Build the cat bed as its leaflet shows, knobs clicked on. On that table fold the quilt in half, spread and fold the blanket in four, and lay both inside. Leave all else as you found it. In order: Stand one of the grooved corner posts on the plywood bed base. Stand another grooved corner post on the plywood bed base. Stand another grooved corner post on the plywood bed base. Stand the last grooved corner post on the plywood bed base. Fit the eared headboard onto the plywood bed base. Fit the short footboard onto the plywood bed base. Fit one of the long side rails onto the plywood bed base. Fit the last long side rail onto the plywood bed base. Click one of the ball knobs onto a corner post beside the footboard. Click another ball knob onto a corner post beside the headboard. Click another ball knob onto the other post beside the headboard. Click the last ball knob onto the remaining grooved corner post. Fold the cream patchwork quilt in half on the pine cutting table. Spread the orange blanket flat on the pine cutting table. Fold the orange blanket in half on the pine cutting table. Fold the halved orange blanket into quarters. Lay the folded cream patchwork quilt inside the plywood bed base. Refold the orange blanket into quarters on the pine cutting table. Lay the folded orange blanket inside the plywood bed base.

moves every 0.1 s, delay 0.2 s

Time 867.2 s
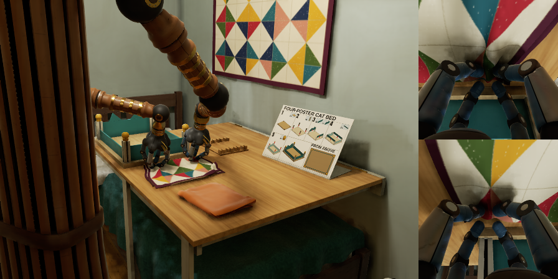C517 R483652687482594529405475521027t500478677i523501677m500525678r476500678e505554568 L436652659482594529474524406029t500524677i523500677m500475678r477500678e348558636

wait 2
Rt500503498i494499497m500491496r508500496 Lt500497499i494501498m500508497r508500497
R498503498t500511494i482499490m500479489r520500489 L501503500t500488494i482501490m500520489r520500489
R498503497t500519489i472499482m500470481r530500481 L502503500t500481489i472501482m500530481r530500481
R497502497t500516490i476500484m500476483 L501501499t500482489i474501483m500526483r525500483
R497501496t500515491i479499486m498480487 L501500499t500485491i480502487m498521486r521498486e504496504
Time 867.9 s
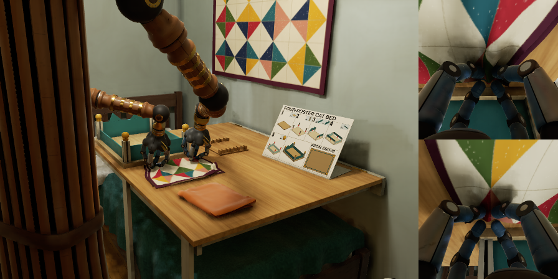C517 R483653686482594529405475521010t500484674i514500673m501513673r487500672e505555567 L436653659482594529474523406012t500518675i515499673m501486673r487501673e349559636

L502501499
R498502497
R498502496r518502488 L501501500t500485491
Ri479499486 L501501500i480502487
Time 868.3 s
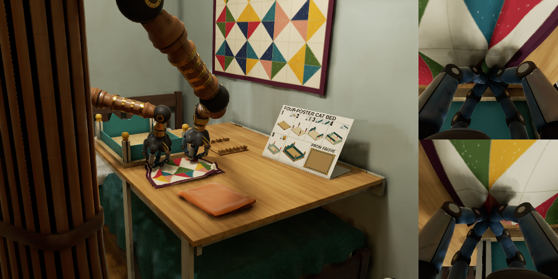C517 R482653686482594529405475521007t500485674i514501672m502512671r490498671e505555566 L438653659482594529474524406008t500516674i512498671m502488672r489502672e350558637

Lm498521486
Rm498480487 Lr521498485
hold
Lm499521485r522498485
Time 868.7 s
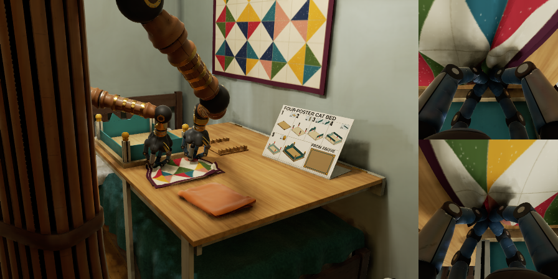C517 R482653685482594529405475521007t500485674i514501673m503512672r491498671e506556566 L438653659482594529474524406008t500516674i512498672m501488673r489502673e351558637

Ri478499486r519502488
hold
Rt500516490 Lt500485491
Ri478499485m497479486r519502487
Li479502487
Lm498522485
R499500499 L499499499
R500498498499500499500 L499496499t500484490i479502486r522498484
R500494498 L499493499499500499500m499522484r523498484
R500489498499500499500 L500489498499500498500
R500485497498500498500e509492502 L501485497499500498500
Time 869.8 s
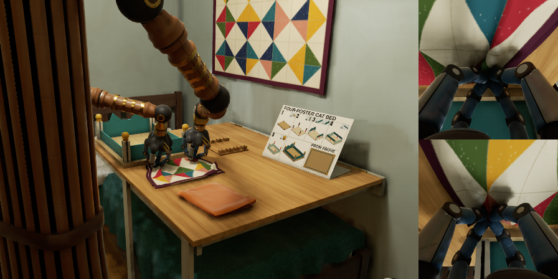C517 R483652684483594528405476521007t500485675i514501673m503511672r491498671e506556565 L438652659482594528474523406007t500515675i512498672m501489673r489503673e350558637

R500482496498500498500i477499485 L501483496498500499500
R501481497497500498500 L501482497498500498500i478502486
R502482497496500498500 L501481497497500498500
R501482497496500497500 L500481497496500498500i478502485e496493507
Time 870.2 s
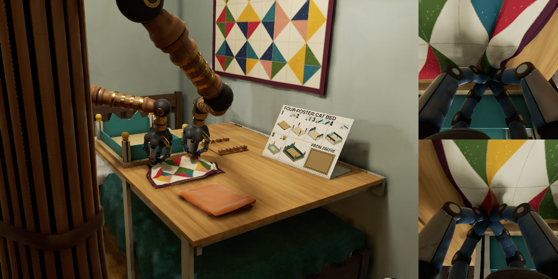C517 R483645683485595526405479522007t500485675i513501673m503511672r491498671e510553565 L439645658485595526474522406007t500515675i512498672m501488673r489503673e347557638

R500481496495500497500 L501482496495500497500e495493507
R501481496495500497500 L501483495495500497500
R501481496495500497500t500517490i477500484 L501482496495500497500
R501483496495500497500 L501483497496500497500
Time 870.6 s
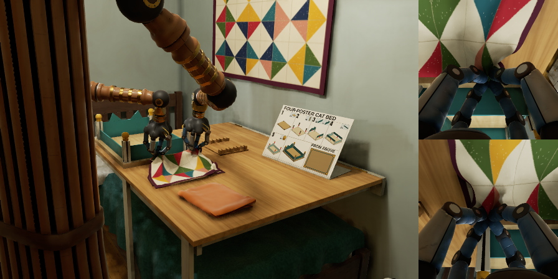C517 R484636681489597520404484523007t500485675i513500674m503511672r491498671e513549567 L440636656489597520475517405007t500516675i512498673m502488673r489503673e344555640

R500484497496499498500m497479486r520502487 L500485497496500498500m498523484
R500488498497500498500t500517489m497478485r520502486 L500488497497500499500
R500491499497500499500i476499484 L500492498498500499500
R499495498 L500496498
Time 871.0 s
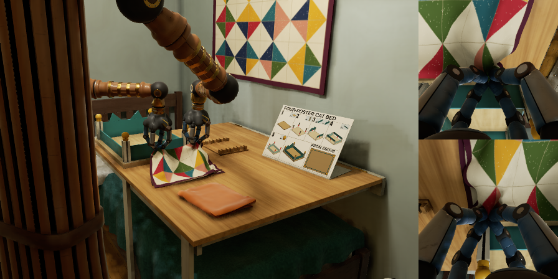C517 R485629680492599514404489524006t500486675i513501674m503511673r491498672e514546570 L441629654492599514475512404007t500516675i512498673m501489673r489503673e342554641

Ri476499483 Lr523497484
R499501499500500499500m497477485r521502486
hold
hold
